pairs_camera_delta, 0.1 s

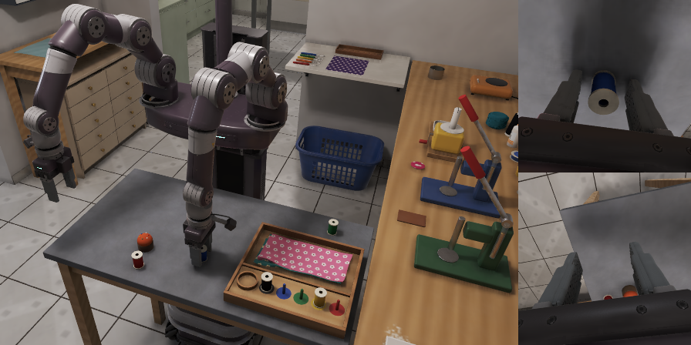R -560 51 1238, -2 82 57, 35 -53 77, 60. L -166 237 1260, -3 82 56, -35 52 -78, 55. Base. Camera 1783, 3 -82 -57

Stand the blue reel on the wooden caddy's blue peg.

R: position x=+0 y=+0 z=+0 | L: position x=+0 y=+0 z=+0 grip=-30
